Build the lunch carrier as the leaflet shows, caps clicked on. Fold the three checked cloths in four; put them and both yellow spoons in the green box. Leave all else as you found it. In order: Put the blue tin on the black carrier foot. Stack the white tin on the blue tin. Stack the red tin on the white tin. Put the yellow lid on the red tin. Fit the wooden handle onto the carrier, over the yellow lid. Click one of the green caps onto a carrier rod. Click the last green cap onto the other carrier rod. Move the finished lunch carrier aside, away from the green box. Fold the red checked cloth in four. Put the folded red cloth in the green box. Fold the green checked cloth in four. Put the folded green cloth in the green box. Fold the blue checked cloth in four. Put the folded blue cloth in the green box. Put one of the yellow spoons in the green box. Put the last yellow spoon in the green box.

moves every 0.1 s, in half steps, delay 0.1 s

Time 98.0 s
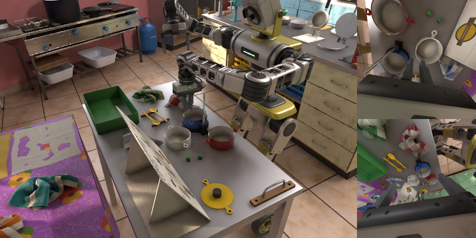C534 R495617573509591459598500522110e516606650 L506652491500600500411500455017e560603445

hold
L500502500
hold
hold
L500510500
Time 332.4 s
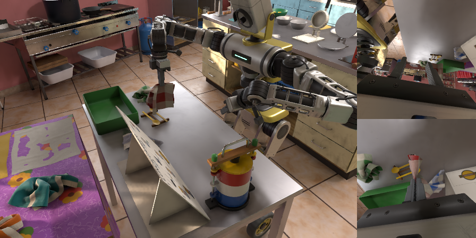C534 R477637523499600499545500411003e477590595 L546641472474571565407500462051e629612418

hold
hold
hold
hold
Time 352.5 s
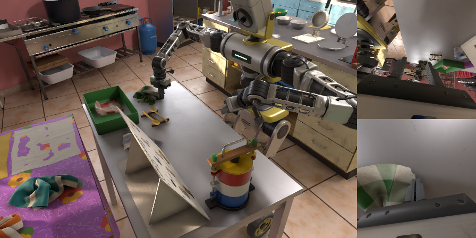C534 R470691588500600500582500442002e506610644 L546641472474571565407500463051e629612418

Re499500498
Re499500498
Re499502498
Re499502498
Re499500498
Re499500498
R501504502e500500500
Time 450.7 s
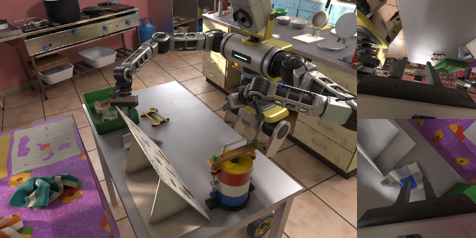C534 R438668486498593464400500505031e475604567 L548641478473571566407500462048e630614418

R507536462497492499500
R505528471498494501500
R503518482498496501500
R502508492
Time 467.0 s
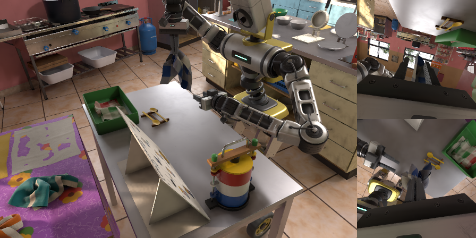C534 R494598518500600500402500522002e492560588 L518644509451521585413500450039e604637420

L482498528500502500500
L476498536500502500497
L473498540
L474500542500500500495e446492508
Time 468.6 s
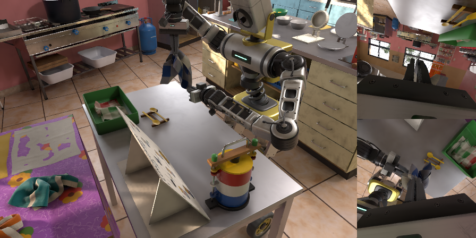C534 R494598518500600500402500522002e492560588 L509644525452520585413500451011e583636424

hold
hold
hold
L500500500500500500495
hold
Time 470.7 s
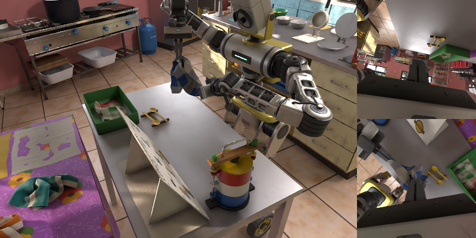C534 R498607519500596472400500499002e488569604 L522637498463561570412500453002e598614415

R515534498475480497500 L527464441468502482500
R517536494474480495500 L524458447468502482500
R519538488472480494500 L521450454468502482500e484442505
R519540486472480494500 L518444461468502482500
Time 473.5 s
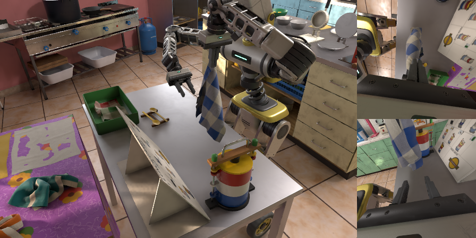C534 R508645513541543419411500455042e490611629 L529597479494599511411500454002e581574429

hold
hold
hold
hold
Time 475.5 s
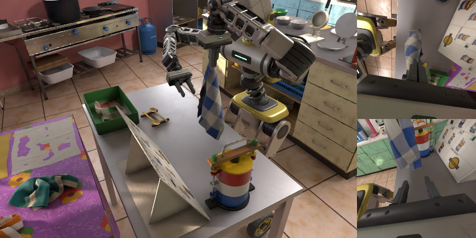C534 R508645513541543419411500455042e490611629 L529597479494599511411500454002e581574429

hold
hold
hold
hold
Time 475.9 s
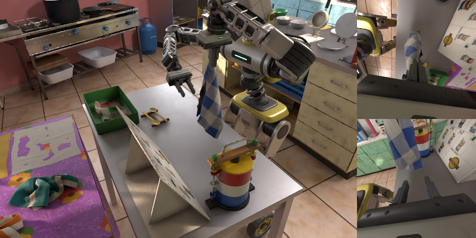C534 R508645513541543419411500455042e490611629 L529597479494599511411500454002e581574429

hold
hold
hold
hold
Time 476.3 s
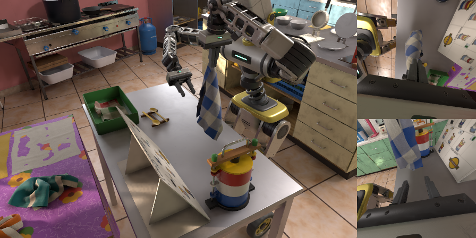C534 R508645513541543419411500455042e490611629 L529597479494599511411500454002e581574429

hold
hold
hold
hold
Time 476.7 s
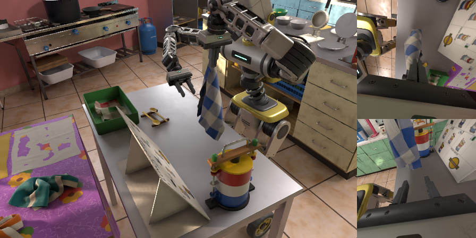C534 R508645513541543419411500455042e490611629 L529597479494599511411500454002e581574429

hold
hold
hold
hold
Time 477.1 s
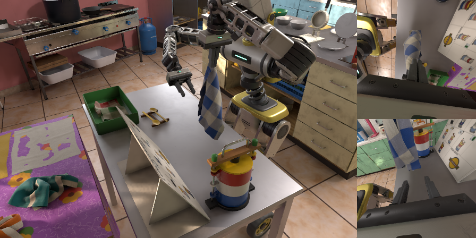C534 R508645513541543419411500455042e490611629 L529597479494599511411500454002e581574429

hold
hold
hold
hold
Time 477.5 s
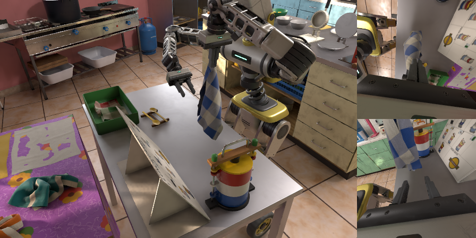C534 R508645513541543419411500455042e490611629 L529597479494599511411500454002e581574429

hold
hold
hold
hold
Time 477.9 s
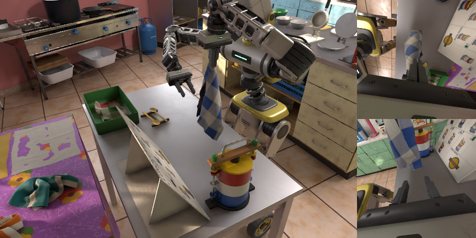C534 R508645513541543419411500455042e490611629 L529597479494599511411500454002e581574429

hold
hold
hold
hold
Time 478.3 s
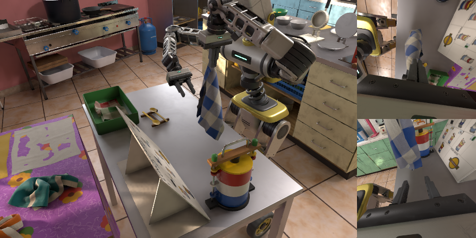C534 R508645513541543419411500455042e490611629 L529597479494599511411500454002e581574429

hold
hold
hold
hold
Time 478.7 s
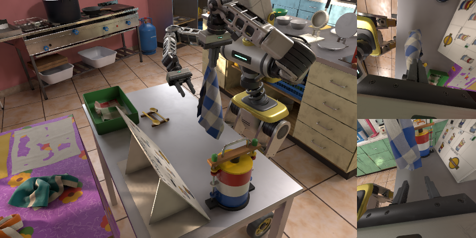C534 R508645513541543419411500455042e490611629 L529597479494599511411500454002e581574429

hold
hold
hold
hold
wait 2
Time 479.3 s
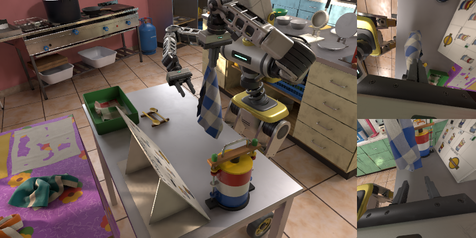C534 R508645513541543419411500455042e490611629 L529597479494599511411500454002e581574429

hold
hold
hold
hold
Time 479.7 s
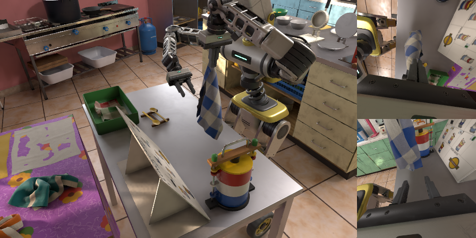C534 R508645513541543419411500455042e490611629 L529597479494599511411500454002e581574429

hold
hold
hold
hold
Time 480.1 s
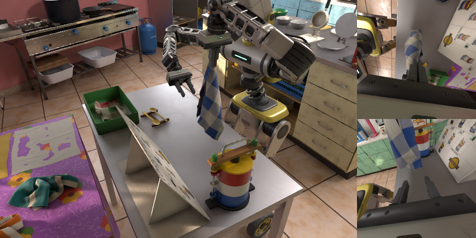C534 R508645513541543419411500455042e490611629 L529597479494599511411500454002e581574429

hold
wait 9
L500498500499498498500
R502500499497500499500 L499498498499494498500
R501502497496500498500 L496498498499486498500
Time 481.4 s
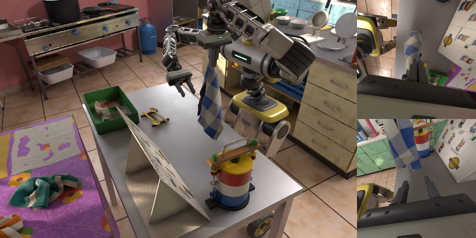C534 R508645513541543419411500455042e490611629 L529597479495599511412500453002e581573429

R500502496495500496500 L496498498499482498500
R500504496493500497500 L496498498497476499500
R499504494492500498500 L495498496497470499500
R499504494491500496500 L494498494499468498500
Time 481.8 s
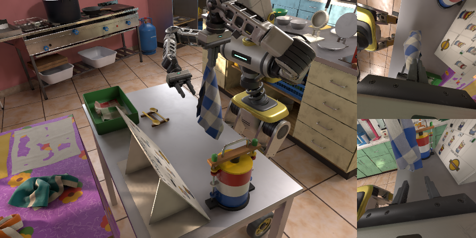C534 R508646513542538417411500455042e490612629 L528597478494599508420500440002e581572430

R499504494491498494500 L494498494499466498500
R499504494492498495500 L494498494496466498500
R501504494491500496500 L497496495496466498500
R500504496491500496500 L497496495498466497500e505484508
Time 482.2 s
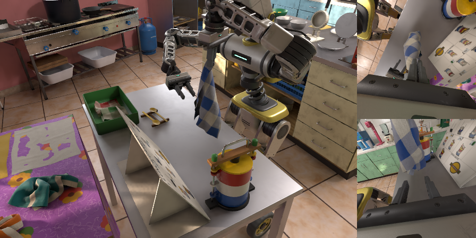C534 R508646511544531416411500454042e489615628 L526596477494600505438500422002e581570431

R499506494491500494500 L495498496499466498500
R499504494490500495500 L495498496499466498500
R500504496491500496500 L497496495498466497500
R498504497491500496500 L497496495498468497500
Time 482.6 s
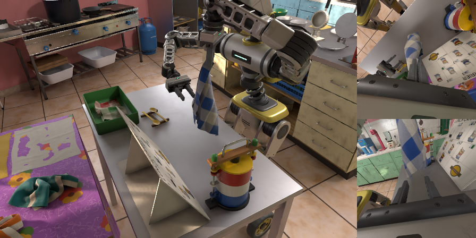C534 R508647510545523414411500454042e489619628 L526596476495600502460500408002e582567433

R498506497491500494500 L497498495500468496500
R500506496491500494500 L497498495500466496500
R498504497491500496500 L497498495500466496500
R498504497491500496500 L498498497499468498500e504486510
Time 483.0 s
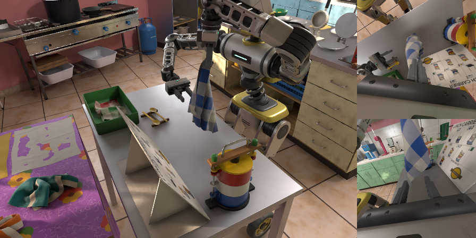C534 R507649509545516412411500454042e490622627 L525595475498600501484500401002e581565434

R498504497492500495500 L496498498499470498500
R499504498492500495500 L496498498499474498500
R499504498493500497500 L498498497501478497500
R501502497496500498500 L499498498501484497500
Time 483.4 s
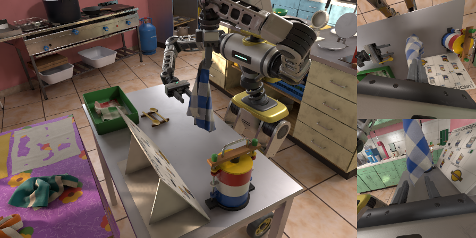C534 R507650509546509412411500454042e490626626 L524595474499600500505500400002e581563436

L499500498499490498500
R500500500499500498500 L500500500
hold
hold
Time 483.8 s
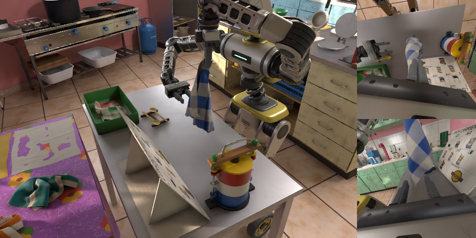C534 R507650508546507411411500454042e490627626 L524595474500600499512499401002e581563437

hold
hold
hold
hold
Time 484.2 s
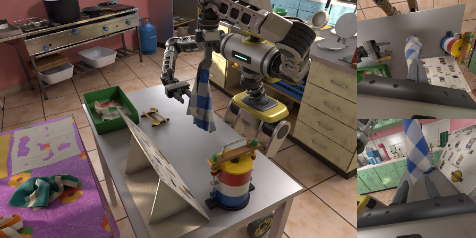C534 R507650508546507411411500454042e490627626 L524595474500600499512499401002e581563437

hold
hold
hold
hold
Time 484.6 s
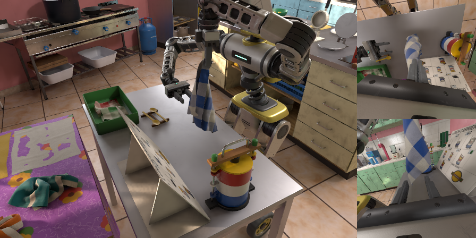C534 R507650508546507411411500454042e490627626 L524595474500600499512499401002e581563437

hold
hold
hold
hold
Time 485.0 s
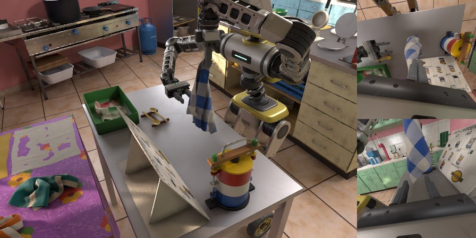C534 R507650508546507411411500454042e490627626 L524595474500600499512499401002e581563437

hold
hold
hold
hold
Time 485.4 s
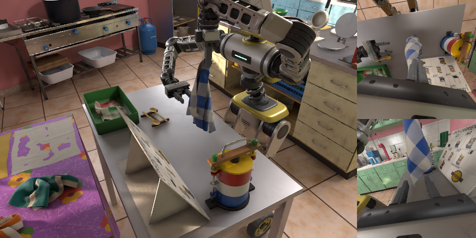C534 R507650508546507411411500454042e490627626 L524595474500600499512499401002e581563437

hold
hold
hold
hold
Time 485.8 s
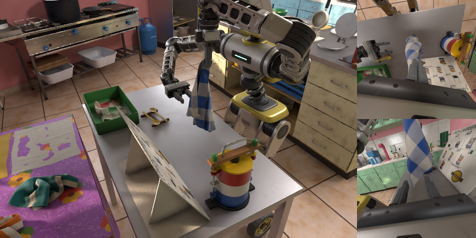C534 R507650508546507411411500454042e490627626 L524595474500600499512499401002e581563437

hold
L499500498500502500500
L499500498500506500500
L500500500500510500500
L498500501500516500500
L497500499502522499500
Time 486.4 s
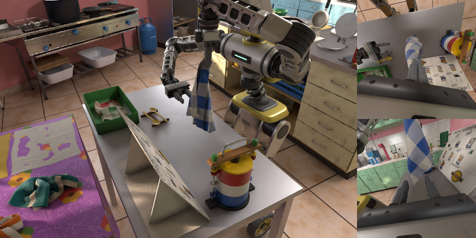C534 R507650508546507411411500454042e490627626 L524595474500600499507499400002e581563437

L497502499501526497500e494502501
L497502499499530498500e499494506
L497500502500534500500e503490508
L496500500500536500500
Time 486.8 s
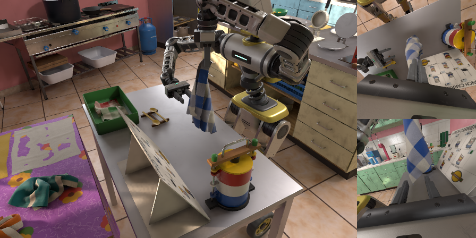C534 R507650508546507411411500454042e490627626 L523595474501600499488500401002e580563437

L496500498499536498500
L496502498499536498500e498496504
L496502500500536500500e503488508
L497500502500536500500
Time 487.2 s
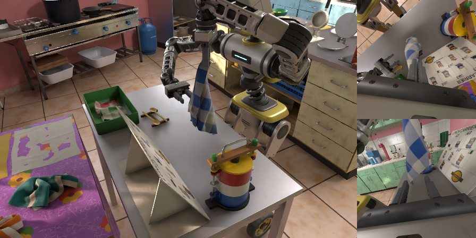C534 R507650508546507411411500454042e490627626 L522595474502600499461500408002e579563438

L496500500499536498500
L496500500498536497500e496496505
L497502499498536497500e502488511
L497500499496534498500
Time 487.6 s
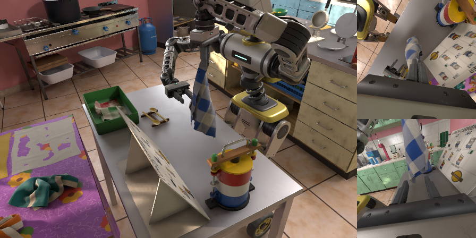C534 R507650508546507411411500454042e490627626 L522595474503600498438500422002e578562439

R500500500 L497500499496534498500
L496500500494534499500e498492508
L496502500494536499500e503484512
L497500499493536497500
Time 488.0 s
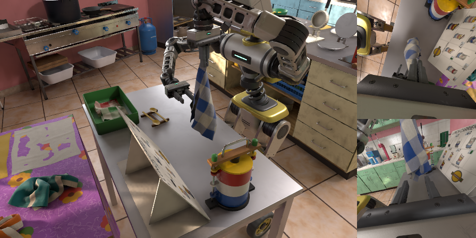C534 R507650508546507411411500454042e490627626 L521595474503600494420499441002e578561440

L497502499493534497500e499490510
L494502499493534497500e504486514
L496500500493536497500
L496500500493534497500
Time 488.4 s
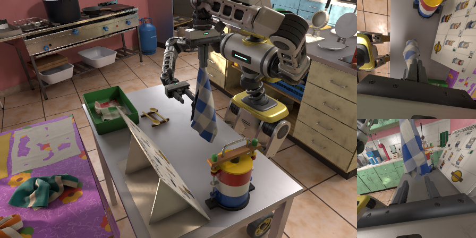C534 R507650508546507411411500454042e490627626 L520596474503599488407498464002e578558443

L497502499492534498500e503492508
L497502499493534500500e510484513
L497500499493534500500
L497500499491534501500
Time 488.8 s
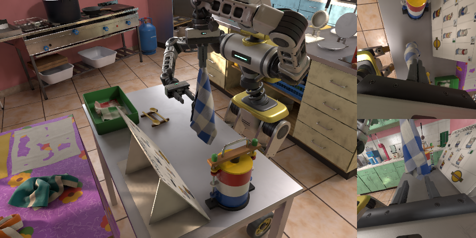C534 R507650508546507411411500454042e490627626 L519596474500598482401498490002e578557445

L496502498489534502500
L496502498488534503500e506496499
L496502498489532505500
L496502498487532506500
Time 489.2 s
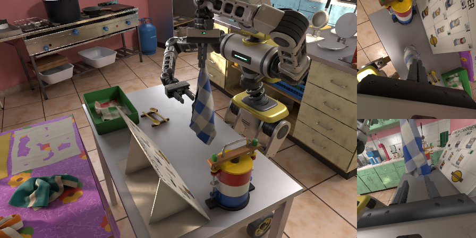C534 R507650508546507411411500454042e490627626 L518596473494597475401498516002e579557444

L498502497485532507500
L497502499486532508500
L497500499486532508500
L496502498487532506500
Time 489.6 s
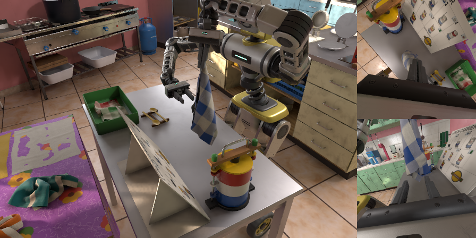C534 R507650508546507411411500454042e490627626 L518597473482593468408495539002e581557443

L496502498487532506500e516500492
L497502499485532507500
R500500500 L498500501486532508500
L497500499488530507500
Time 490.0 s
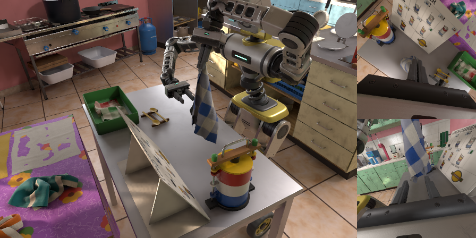C534 R507650508546507411411500454042e490627626 L517597473469588465421496561002e584557440

L497500499489526505500
L498500501490520504500
L498502501493516504500
L497502499495512503500
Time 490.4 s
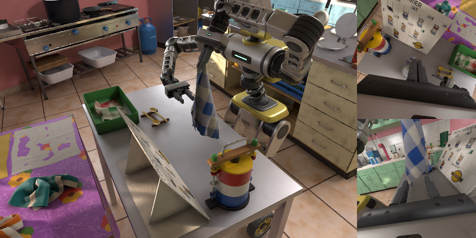C534 R507650508546507411411500454042e490627626 L517597473458584465434499575002e586559438

L499500498497508502500
L500500500498504501500
L501500502500502500500
hold
